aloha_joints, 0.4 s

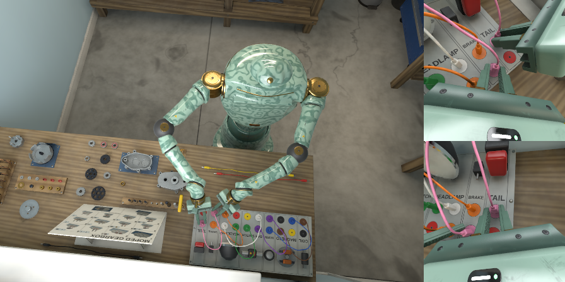R joints 102 45 -108 86 70 -43 59, 697 -250 52, 68 16 -71, 23 -97 0, 20. L joints 94 -10 -97 49 91 -43 23, 648 -185 51, 44 -55 -71, -79 -62 0, 20. Torso joints 267. Base. Camera 800 -203 1477, -34 -2 -94, -7 100 1
[1.634, -0.173, -1.696, 0.850, 1.589, -0.746, 0.408, 0.18, 1.783, 0.785, -1.887, 1.509, 1.224, -0.742, 1.031, 0.18, 0.267, 0.000, 0.000, 0.000]

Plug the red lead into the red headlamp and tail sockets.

[1.715, -0.062, -1.740, 1.067, 1.567, -0.776, 0.554, 0.18, 1.835, 0.854, -1.889, 1.642, 1.228, -0.826, 1.080, 0.18, 0.268, 0.000, 0.000, 0.000]
